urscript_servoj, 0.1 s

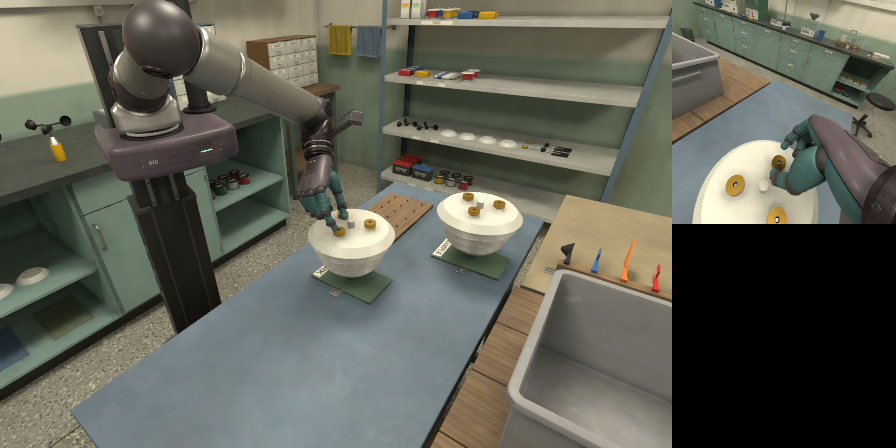R joints 1 72 65 112 68 -96 -1, 469 236 185, 39 19 -90, 50 -87 3, 20, tips 15 22 124, 15 71 126, 7 43 74, -10 40 66, -21 38 59. Torso joints 833. Base. Camera 1017 -152 577, -70 49 -51, 59 81 -3
servoj([0.0250, 1.2608, 1.1289, 1.9510, 1.1941, -1.6679, -0.0158])
rq_move(202)
set_thumb([0.015, 0.022, 0.124])
set_index([0.015, 0.071, 0.126])
set_middle([0.007, 0.043, 0.074])
set_ring([-0.010, 0.040, 0.066])
set_little([-0.021, 0.038, 0.059])
set_torso([0.833])
set_base([0.000, 0.000, 0.0000])

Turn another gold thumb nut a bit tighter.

servoj([0.0356, 1.2498, 1.1302, 1.9697, 1.1804, -1.6509, -0.0369])
rq_move(203)
set_index([0.016, 0.071, 0.126])
set_base([0.000, 0.000, 0.0004])
